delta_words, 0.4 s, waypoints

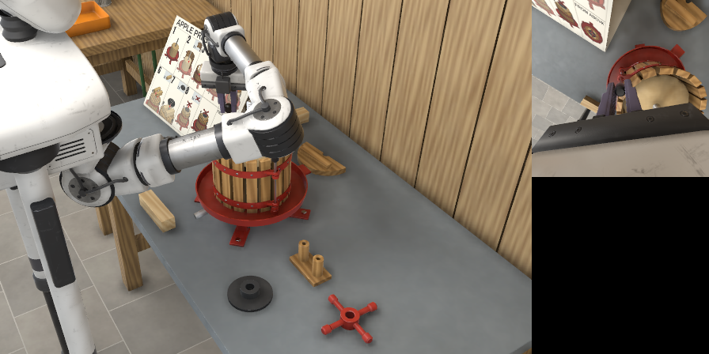R -89 807 1324, 3 99 15, 99 -1 -13, 17. Base. Camera 1048, 0 61 79, 100 0 0

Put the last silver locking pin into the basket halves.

R down 8 near 1 tipnear 1 close 17 B500500500
